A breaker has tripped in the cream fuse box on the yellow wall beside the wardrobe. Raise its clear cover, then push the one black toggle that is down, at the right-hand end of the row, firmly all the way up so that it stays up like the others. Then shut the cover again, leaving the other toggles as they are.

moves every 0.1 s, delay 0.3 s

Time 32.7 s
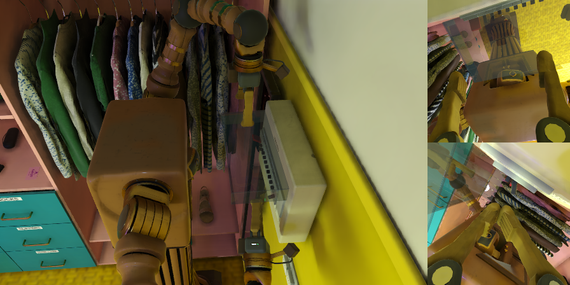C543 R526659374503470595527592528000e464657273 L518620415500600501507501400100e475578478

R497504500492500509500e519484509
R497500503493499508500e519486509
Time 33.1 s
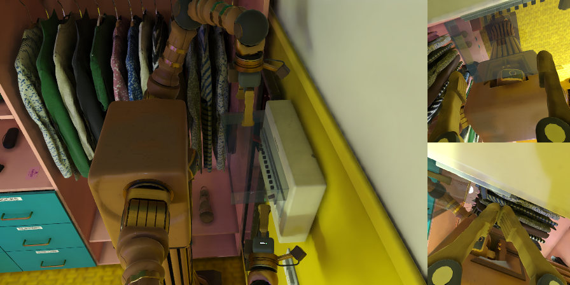C543 R532666373513488599512599510000e470634276 L519620415500600500507500400100e475579478

R496497505495500505500
R497495506
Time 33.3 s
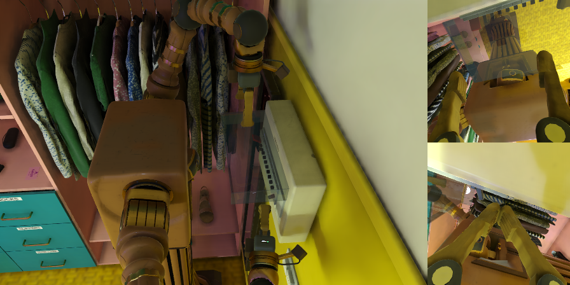C543 R532667374512493599507600506000e470631277 L519620415500600501507501400100e475579478

R497492505498500502500
R497489502
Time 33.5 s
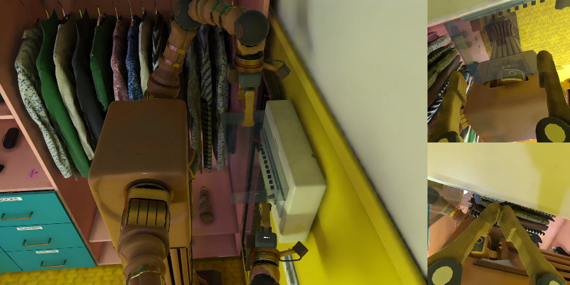C543 R532667375512496599504600504000e471629278 L519620415500600500507500400100e475579478

R496487498
R495486497
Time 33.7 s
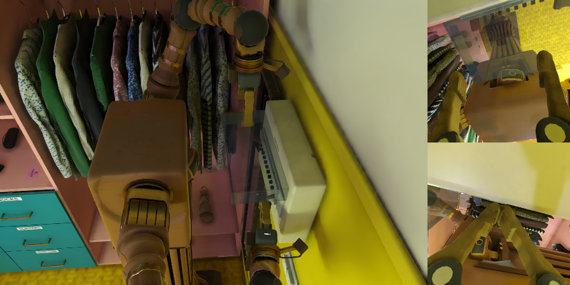C543 R532667376512499599501600501000e472627279 L519620415500600501507500400100e475579478

R496485497
R496487498
